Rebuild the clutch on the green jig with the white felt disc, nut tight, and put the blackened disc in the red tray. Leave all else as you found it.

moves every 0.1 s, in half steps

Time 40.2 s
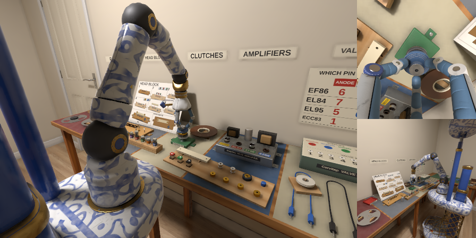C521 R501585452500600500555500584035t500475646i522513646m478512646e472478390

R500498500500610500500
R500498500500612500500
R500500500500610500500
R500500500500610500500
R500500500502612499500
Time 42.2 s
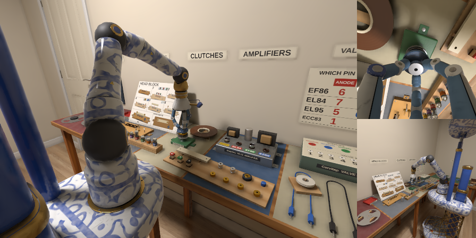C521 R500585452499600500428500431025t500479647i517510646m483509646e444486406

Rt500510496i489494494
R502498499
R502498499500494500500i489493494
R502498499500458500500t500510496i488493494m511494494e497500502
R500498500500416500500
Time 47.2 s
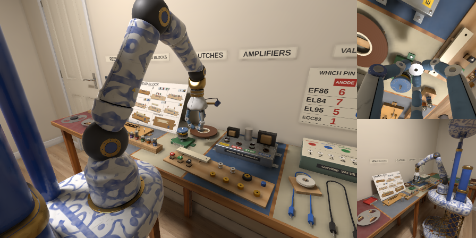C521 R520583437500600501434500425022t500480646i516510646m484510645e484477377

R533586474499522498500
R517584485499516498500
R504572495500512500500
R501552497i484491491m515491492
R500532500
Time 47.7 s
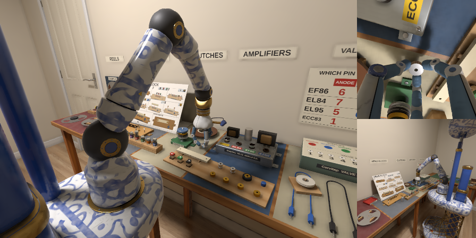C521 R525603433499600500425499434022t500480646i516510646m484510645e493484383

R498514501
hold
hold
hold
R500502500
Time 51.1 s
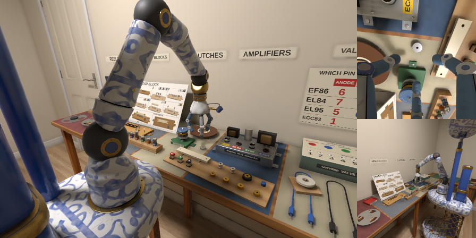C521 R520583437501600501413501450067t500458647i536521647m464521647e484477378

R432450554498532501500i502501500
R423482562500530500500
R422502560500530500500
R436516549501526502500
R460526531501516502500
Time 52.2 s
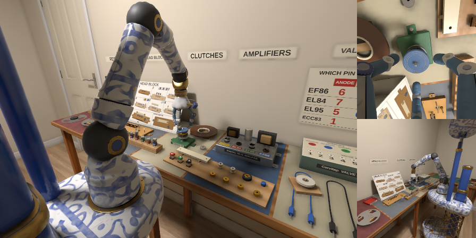C521 R501584452500600500403500476069t500457647i537521647m463521647e477478387

R500526500t500503500i497498500m502499500
R501530502t500508500i496497500m504497500
R501526502t500507500i495497500
R500514500t500505500i495497500m504497500
Rt500504500i495498500m505498500
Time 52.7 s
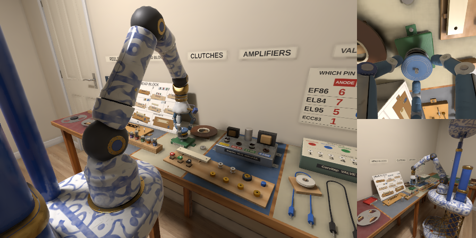C521 R501590453500600500403500476058t500464647i532518647m467519647e479480389

Rt500501500i499500500m505498500
R500500500t500503499i496497499m504498499
Rt500509497i489493496m509494497
Rt500515495i482489493m516491494
Ri481489493m516490494
Rt500514496m516491494
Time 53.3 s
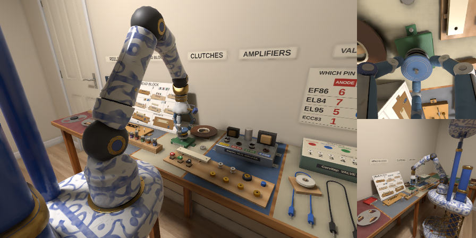C521 R501590453500600500403500476052t500466646i530517646m471517646e479480389

R500492500i483489494
R500480500
R498468501
R496458500500498500500
R481458507500494500500
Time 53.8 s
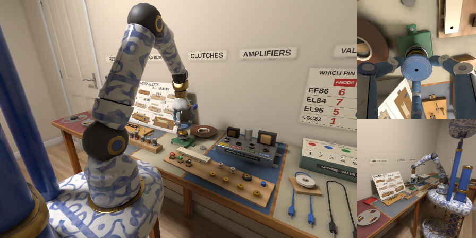C521 R501584453500600500403500476052t500466646i530517646m471517646e477478387

R455466517500488500500
R431478529500482500500
R412490536500478500500
R404506538500476500500
R406524537498474501500
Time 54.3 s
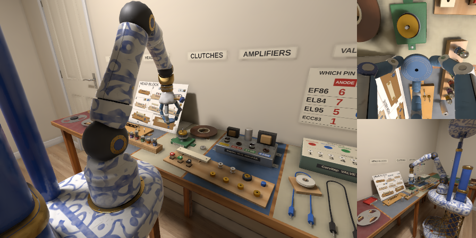C521 R482579460501600500408501460052t500466646i530517646m471517646e471478389

R422548532499476503500
R443574525501476502500
R462588515501478502500
R481586507501482502500
R494568501502488499500
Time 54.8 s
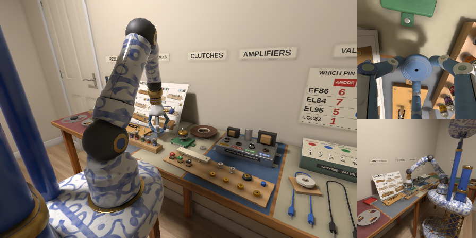C521 R468598466500600499418499442052t500466646i530517646m471517646e472486401

R499546498e498516520
R502524499e497508511
R502508499501500502500e498502504
hold
R500498500
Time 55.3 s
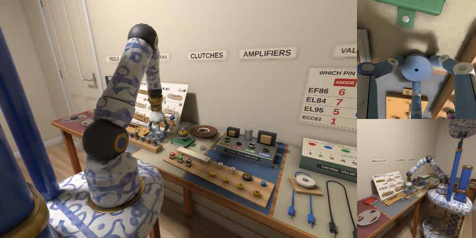C521 R468605466500600500420500440052t500466646i530517646m471517646e471488404

hold
Ri484488494
R500500500
R500504500
R500508500
R500510500
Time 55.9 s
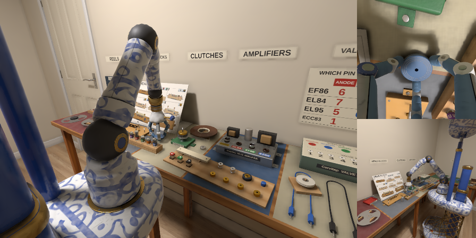C521 R468606466500600500420500440052t500466646i530517646m471517646e471488405

R500510500
R500498500i483489494m514490495
hold
R500500500
hold
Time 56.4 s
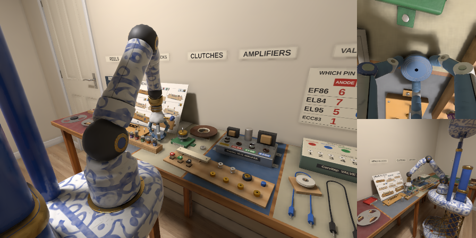C521 R468606466500600500420500440052t500466646i530517646m471516646e471489405

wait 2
Rt500510497i488492496m511493497
Rt500503499i496498499m503498499
Rt500499500i501500500m499500500
Rt500499500i501501500m499501500
Rt500498500i502501500m499501500
Rt500498500i502501500m498501500
Rt500494500i505502500m495503500
Rt500495500i504502500
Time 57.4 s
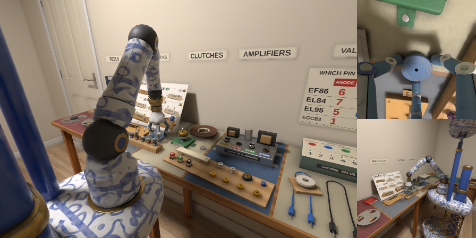C521 R468606466500600500420500440060t500462646i533519646m467518646e471489405

Ri503502500
hold
hold
hold
R500494500
R500482500
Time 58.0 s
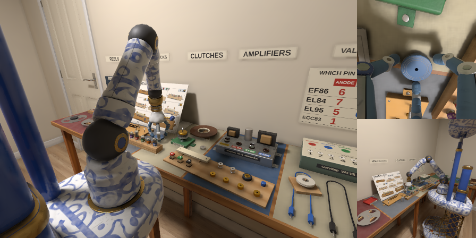C521 R468605466500600500420500440067t500458646i536521646m464520646e471488405

R502464499500502500500t500503500i497499500m503499500
R505436497500508500500t500504500i496498500m504498500
R511414496500516500500t500504500
R528406488500522500500t500502500
R549414480500524500500t500507499i492495498m508495498
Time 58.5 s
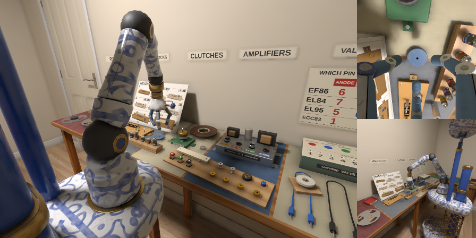C521 R472585464500600501413500451059t500462646i532519646m468518646e470481396

R575438470498524501500t500502500i498499500m502499500
R592464462497524499500t500507499i491495498m509495498
R599490460497526499500t500498501i503502501m497502501
R596506462500524500500
R577522469500520500500
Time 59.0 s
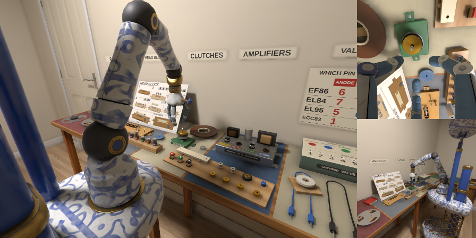C521 R496580454500600500404500471054t500465647i530517646m470517646e474477386

R552530478500514500500
R526534489499508498500
R508532498
R500520500
hold
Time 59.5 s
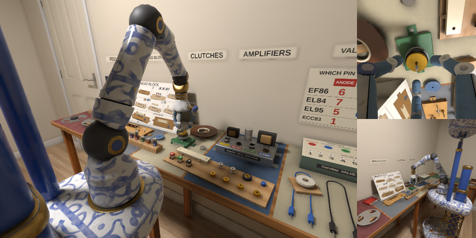C521 R501587452500600500403500476056t500464647i531518646m469518646e478479388

hold
hold
R498512501
R497524499t500503500i498499500m502499500
R499528498t500505500i493496500m507496500
R499524498t500505500i495497500m508495500
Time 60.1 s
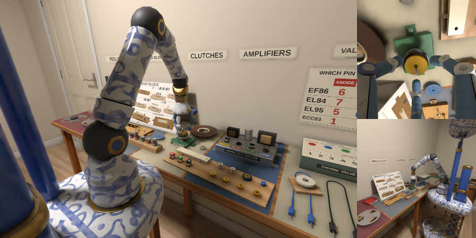C521 R501591452500600500403500476052t500466647i530517646m470517646e479481390

R500514500t500505500m504498500
Rt500505500i496498500m504498500
Rt500505498i494497498m505497498
Rt500510496i488493495m512493495
R500500500t500514494i483490492m518489491
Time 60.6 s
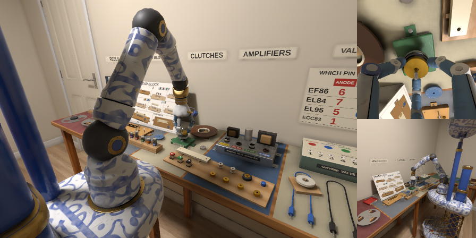C521 R501593452500600500403500476042t500471646i525515646m475514646e479481390

Rm517490492
hold
R500498500
R500486500
R500470500
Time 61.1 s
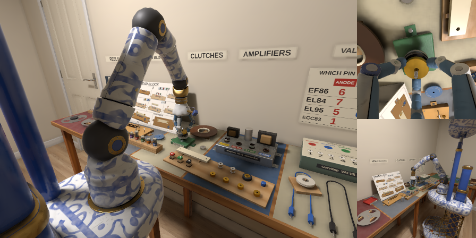C521 R501591452500600500403500476040t500471646i524514646m476514646e479481390

R502452499
R505442497
R517448485500502500500
R536462470500504500500
R562478452500506500500
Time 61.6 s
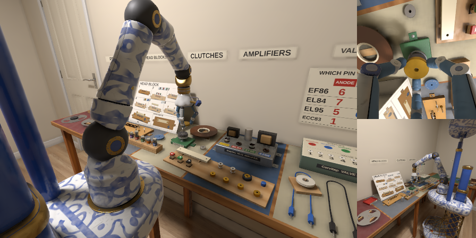C521 R506579448501600500402501478040t500471646i524515646m476514646e477477383

R579488437498506501500
R586494429498506501500
R589498427500506500500
R590498428500506500500
R590498428500506500500
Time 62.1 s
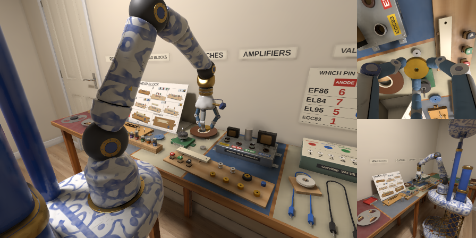C521 R529578429499600500401500483040t500471646i524515646m476514646e482476375

R587500428499506498500
R587500428499506498500
R590498428499508498500
R592498427500508500500
R590500428500506500500
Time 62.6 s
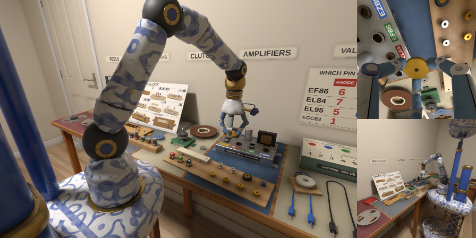C521 R553578409499600500401499490040t500471646i524515646m476514646e491478369

R588500429499506498500e538520489
R588498429499506498500
R588498429499506498500
R589500427499506498500
R588500429500506500500
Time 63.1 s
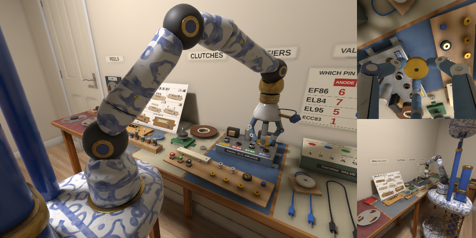C521 R577578390500600500400500495040t500471646i524515646m476514646e503486365

R590502428500506500500
R588506429499506498500
R581516436499506498500
R570526445501506497500
R546532464501504497500
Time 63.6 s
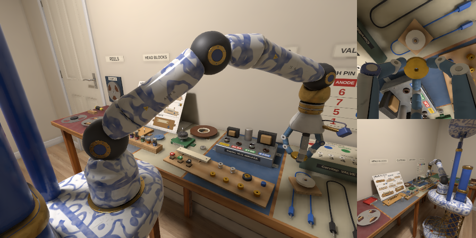C521 R598583373499600500400499500040t500471646i524515646m476514646e518501359

R520530483499504498500
R507518496499502498500
hold
hold
hold
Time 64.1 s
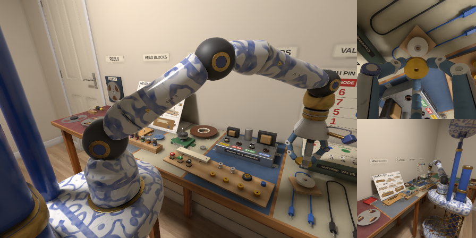C521 R599586371500600500400500501040t500471646i524515646m476514646e521504359

hold
hold
R502510492
R505522485
R508538479
R507548477
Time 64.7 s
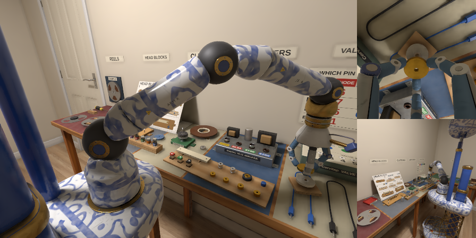C521 R600592368500600500400500501040t500471646i524515646m476514646e522506357

R504542484
R501530495
R500518500
R500514500
hold
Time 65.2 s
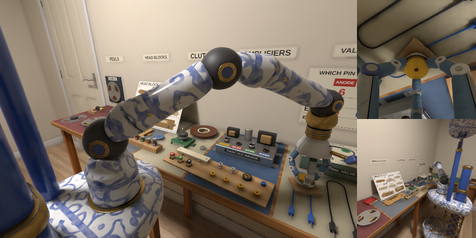C521 R601599367500600500400500501040t500471646i524515646m476514646e524509356

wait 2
R500500500t500506498i492495497m508495497
Rt500501500i499500500m501500500
Rt500499500i501500500m499500500
Rt500499500i501501500m499501500
Rt500498500i502501500m499501500
Rt500497500i502501500m498501500
Rt500496500i503502500m497502500
Rm496502500
Rt500498500i503501500
